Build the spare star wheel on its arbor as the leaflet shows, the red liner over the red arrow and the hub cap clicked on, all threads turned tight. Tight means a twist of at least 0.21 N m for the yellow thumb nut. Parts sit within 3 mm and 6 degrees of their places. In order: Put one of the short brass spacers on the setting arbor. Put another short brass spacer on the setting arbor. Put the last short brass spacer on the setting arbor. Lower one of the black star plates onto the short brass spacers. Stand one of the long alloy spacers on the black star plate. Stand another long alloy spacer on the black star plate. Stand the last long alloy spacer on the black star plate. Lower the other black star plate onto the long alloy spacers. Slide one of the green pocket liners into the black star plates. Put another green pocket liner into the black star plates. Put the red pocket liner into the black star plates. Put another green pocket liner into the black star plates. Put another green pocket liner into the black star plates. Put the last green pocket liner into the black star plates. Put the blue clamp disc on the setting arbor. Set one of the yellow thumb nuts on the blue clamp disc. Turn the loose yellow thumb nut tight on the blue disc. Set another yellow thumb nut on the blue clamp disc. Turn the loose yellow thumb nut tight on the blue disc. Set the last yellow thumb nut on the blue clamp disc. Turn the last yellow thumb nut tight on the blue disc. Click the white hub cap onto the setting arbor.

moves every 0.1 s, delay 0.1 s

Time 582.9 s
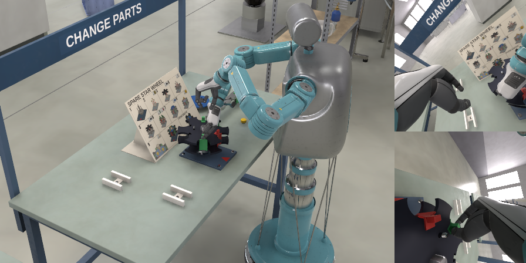C533 R511802713453588496500496400003t516534624i516557626m506545562e560752804 L512752689500600500596500473014t515473624i515433625m507456574e561726616

Rt500491500i499511499m500497504
Rt499494500i499508499m500498508
Rt500499500m500499504
Rm500500502
Rt500501500i500499500m500500502
hold
Rm500500502
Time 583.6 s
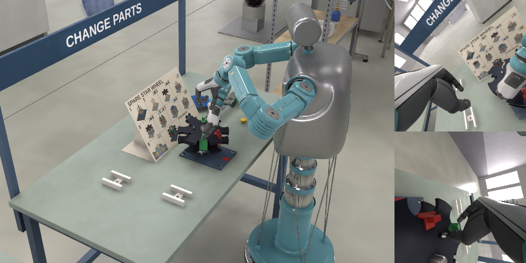C533 R511802713453588496500496400014t516527624i515568625m506543570e560752805 L512752689500600500596500473014t515473624i515433625m507456574e561726616

R500497500m500500502
R500487500m500500502
R501477504m500500502
R505473513m500500502
R510477525m500501502
